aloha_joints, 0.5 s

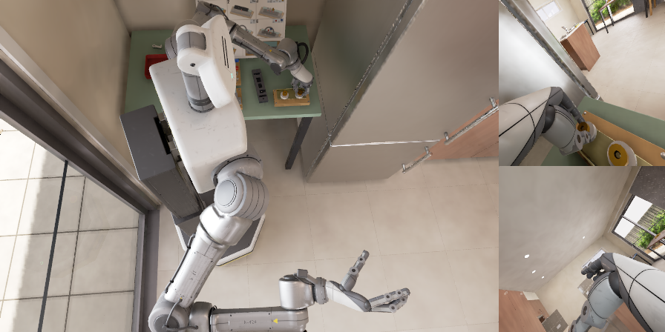R joints -51 30 43 131 -115 -12 -113, 311 -530 471, 96 24 14, 18 -91 37, 104, tips 9 -10 133, 25 112 135, 7 113 135, -11 113 131. L joints 25 57 -54 107 54 -39 -1, 555 260 55, 1 0 -100, -64 77 0, 5, tips 16 -37 133, 16 -70 136, 7 -47 70, -11 -45 62. Torso joints 899. Base. Camera -22 -415 1263, 16 32 -93, 92 -39 2
[0.429, 0.998, -0.935, 1.875, 0.940, -0.687, -0.010, 0.05, 0.016, -0.037, 0.133, 0.016, -0.070, 0.136, 0.007, -0.047, 0.070, -0.011, -0.045, 0.062, -0.899, 0.518, 0.753, 2.278, -2.000, -0.201, -1.981, 1.00, 0.009, -0.010, 0.133, 0.025, 0.112, 0.135, 0.007, 0.113, 0.135, -0.011, 0.113, 0.131, 0.899, 0.000, 0.000, 0.000]

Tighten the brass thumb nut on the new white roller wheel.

[0.677, 1.001, -1.057, 1.685, 1.658, -0.845, -0.958, 0.00, 0.024, -0.085, 0.104, 0.029, -0.015, 0.100, 0.007, -0.048, 0.067, -0.011, -0.046, 0.060, -0.895, 0.518, 0.753, 2.276, -2.000, -0.198, -1.983, 1.00, 0.009, -0.010, 0.133, 0.025, 0.112, 0.135, 0.007, 0.113, 0.135, -0.011, 0.113, 0.131, 0.899, 0.000, 0.000, 0.001]
